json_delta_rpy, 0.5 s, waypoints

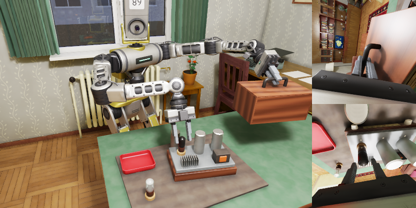R 591 -206 137, 38 -17 -91, 41 91 0, 44. L 754 156 334, 75 -50 -42, -35 23 -91, 12. Base. Camera 1041 -753 641, -66 60 -45, 67 74 0

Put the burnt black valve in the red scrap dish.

{"right": {"position": {"x": -0.6, "y": 1.0, "z": -34.6}, "rotation": {"roll": -0.3, "pitch": -0.3, "yaw": 0.0}}, "left": {"position": {"x": -0.9, "y": -0.9, "z": 1.0}, "rotation": {"roll": 0.1, "pitch": 0.2, "yaw": 0.0}, "grip": 0.00}, "base": {"forward": 0.0, "left": 0.0, "turn_left": -0.1}}
